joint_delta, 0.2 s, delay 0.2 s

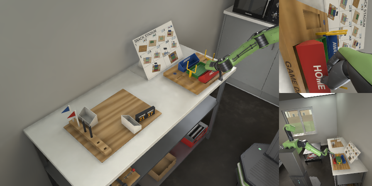R joints -12 49 85 -99 54, 223 -598 951, -70 -19 -69, 30 -95 -4, 0, tips 15 40 123, 21 52 125, 5 52 125, -12 47 121. Torso joints 877. Base. Camera 1457 157 1917, -47 -59 -65, -78 62 0

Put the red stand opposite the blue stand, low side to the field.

R495490505504509500t504533482i497476486m500483489r500501500 B500500500
